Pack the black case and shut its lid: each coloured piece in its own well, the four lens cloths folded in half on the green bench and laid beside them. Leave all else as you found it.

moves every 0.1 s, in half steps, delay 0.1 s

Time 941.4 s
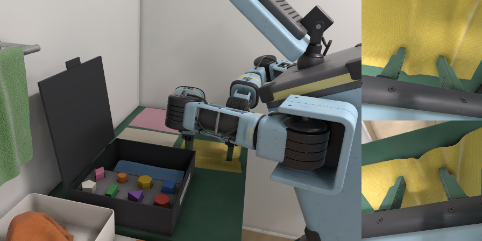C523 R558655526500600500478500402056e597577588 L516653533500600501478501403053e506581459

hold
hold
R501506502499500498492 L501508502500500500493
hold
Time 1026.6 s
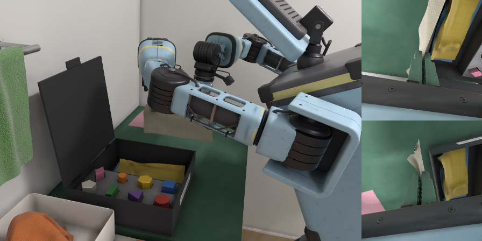C523 R521603503499600497477496403004e571552564 L480602512500600496477496403003e495560440

R456502470 L452500470
R455500468496500500500 L452500470496500502500e495492485
R455500468 L454502469
R457502468496500502500 L454500469496500502500
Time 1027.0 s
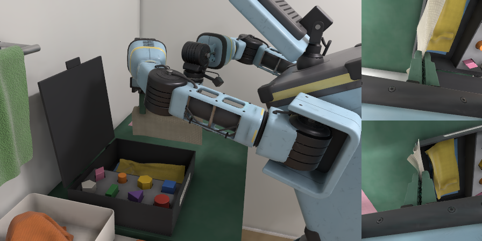C523 R512603497499600494477494403004e565552555 L471602506499600494477494403003e493559436

R460506464 L456504464
R461504461496498502500 L457504463496500502500
R465504457492498502500 L462506459493500504500
R471506454487500502500 L466506454489500505500
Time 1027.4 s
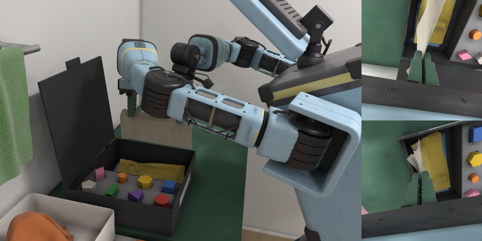C523 R503603489498600491478491403004e560554546 L462603497499600490477490403003e492559432

R477508449486500503500 L473506451487500504500
R482510446484500503500 L478508446485500505500
R486514444484500503500 L482514446483500506500e493494477
R488520448484500503500 L483520448483500506500
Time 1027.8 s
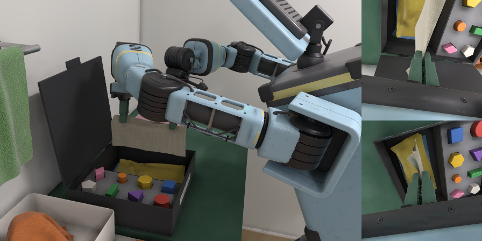C523 R499605478495598480478480405004e557558541 L458604486496598480478479405003e490559427

R491532455488500503500 L488530457487500504500
R494540465492500502500 L490540467
R497550477496500500500 L494548478496500502500
R498552487 L494552487
